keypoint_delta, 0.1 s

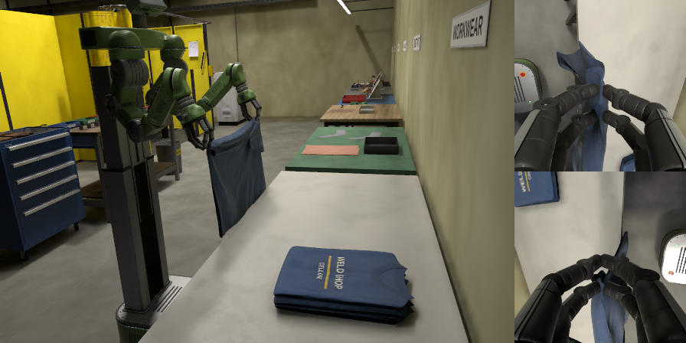R -202 287 1376, 36 93 -11, -89 38 27, 0, tips 18 -3 147, 18 6 148, -18 10 146, -18 -6 147. L -25 288 1957, 36 93 -10, 89 -37 -26, 1, tips 17 8 146, 18 -9 145, -18 -8 147, -18 10 146. Base. Camera 1448, -1 28 96, 100 5 0

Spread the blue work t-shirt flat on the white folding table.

R500502500500500500500500500t500527483i500462473m500466479r500535476 L500502500496501501504498499t501476486i500533480m500534476r500465478 B500500500
